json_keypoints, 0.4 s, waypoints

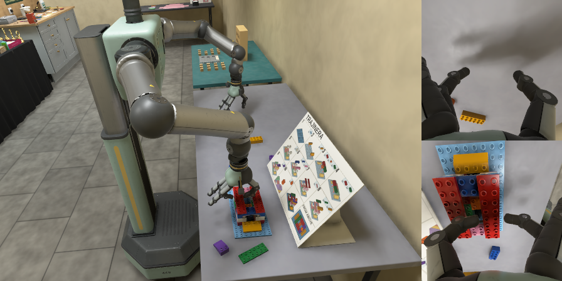R 380 -439 832, 0 0 -100, -100 -1 0, 38, tips 0 -29 128, 23 103 129, 0 27 130, -23 102 130. L 476 259 820, 0 1 -100, 92 39 0, 76, tips 0 48 145, 23 -102 129, 0 -46 146, -23 -101 131. Base. Camera 273 -1119 1558, 3 82 -57, 100 -7 -6
{"right": {"points": [379.9, -438.9, 952.1, 409.4, -438.4, 832.2, 351.0, -439.0, 832.0], "thumb": [0.0, -29.3, 128.4], "index": [23.0, 102.8, 129.0], "middle": [0.0, 26.8, 130.0], "ring": [-23.0, 102.1, 129.6]}, "left": {"points": [475.8, 258.0, 939.9, 520.1, 278.1, 820.1, 431.7, 240.1, 819.7], "thumb": [0.0, 47.6, 144.5], "index": [23.0, -102.3, 129.2], "middle": [0.0, -46.3, 146.2], "ring": [-23.0, -100.5, 131.1]}, "base": [0.0, 0.0, 0.000]}

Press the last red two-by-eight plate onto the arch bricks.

{"right": {"points": [378.7, -439.5, 952.1, 410.9, -439.1, 832.1, 346.9, -439.7, 832.1], "thumb": [0.0, -31.2, 128.9], "index": [23.0, 102.6, 129.1], "middle": [0.0, 30.2, 130.3], "ring": [-23.0, 102.8, 129.1]}, "left": {"points": [474.9, 258.4, 939.8, 519.6, 278.0, 820.1, 430.9, 240.7, 819.6], "thumb": [0.0, 47.8, 144.5], "index": [23.0, -101.8, 129.8], "middle": [0.0, -46.7, 146.2], "ring": [-23.0, -103.6, 128.0]}, "base": [0.6, -0.5, 0.000]}
